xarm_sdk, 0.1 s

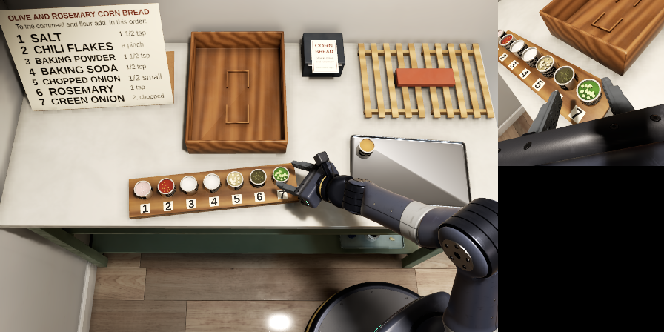R 604 55 104, 74 26 -62, 33 -94 0, 60. Base. Camera 319 375 1202, 31 -21 -93, -57 -82 0
arm.set_servo_cartesian([603.9, 55.4, 103.6, 179.9, -52.0, 19.4])
arm.set_gripper_position(466)
base.move(0.0, 0.0, 0.0)

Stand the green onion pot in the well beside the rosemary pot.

arm.set_servo_cartesian([562.9, 51.8, 128.1, 179.9, -52.0, 19.4])
arm.set_gripper_position(775)
base.move(0.0, -0.1, 0.0)
